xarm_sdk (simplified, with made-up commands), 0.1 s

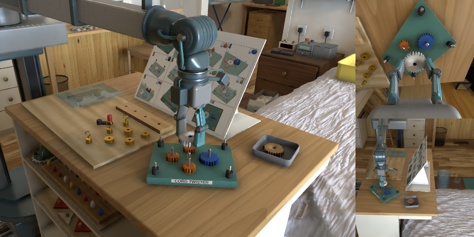R 955 71 89, 0 0 -100, 99 -12 0, 49. Base. Camera 1342 -390 430, -61 66 -44, 73 69 2
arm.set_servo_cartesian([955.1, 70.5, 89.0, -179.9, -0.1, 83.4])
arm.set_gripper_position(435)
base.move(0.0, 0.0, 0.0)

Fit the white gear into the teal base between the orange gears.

arm.set_servo_cartesian([955.1, 70.5, 87.0, -180.0, -0.1, 83.4])
arm.set_gripper_position(354)
base.move(0.0, -0.2, 0.0)
